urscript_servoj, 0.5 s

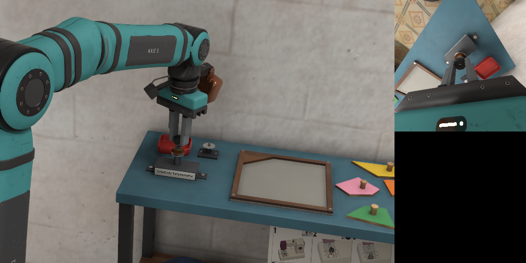R joints 39 3 101 0 76 11, 540 -392 95, 0 1 -100, 77 64 1, 22. Camera -778 -137 787, 87 -20 -45, -18 -98 7
servoj([0.6875, 0.0468, 1.7705, 0.0081, 1.3222, 0.1873])
rq_move(203)

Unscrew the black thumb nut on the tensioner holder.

servoj([0.6853, 0.0448, 1.7697, 0.0007, 1.3259, -1.0525])
rq_move(255)
